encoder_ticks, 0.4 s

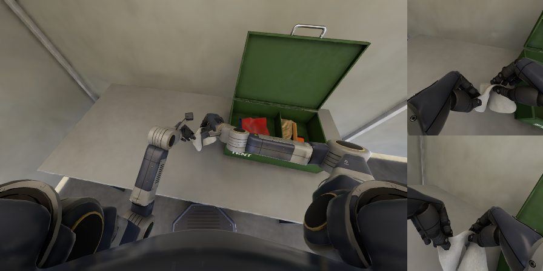R joints 43 60 -108 109 2 -49 95, 490 0 190, 24 43 -87, 95 10 31, 0, tips 15 36 126, 22 51 126, 4 51 127, -13 48 122, -28 49 110. L joints 2 6 -22 115 1 -81 58, 453 52 173, 8 -55 -83, -89 -41 18, 0, tips 14 -36 126, 19 -52 126, 4 -51 126, -13 -47 122, -28 -49 110. Torso joints 651. Base. Head 0 57. Camera 103 -1 718, 54 0 -84, 0 -100 0
2537,2736,816,3287,2075,1496,3129,0,15,36,126,22,51,126,4,51,127,-13,48,122,-28,49,110,2075,2116,1802,3352,2054,1129,2712,0,14,-36,126,19,-52,126,4,-51,126,-13,-47,122,-28,-49,110,651,0,0,2048,2048,2697

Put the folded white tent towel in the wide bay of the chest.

2532,2736,820,3287,2078,1492,3129,0,16,53,121,21,43,123,4,45,124,-13,47,122,-28,49,110,2087,2124,1810,3349,2082,1128,2666,0,17,-62,117,19,-38,121,4,-44,123,-13,-47,122,-28,-49,110,651,0,0,2048,2050,2696
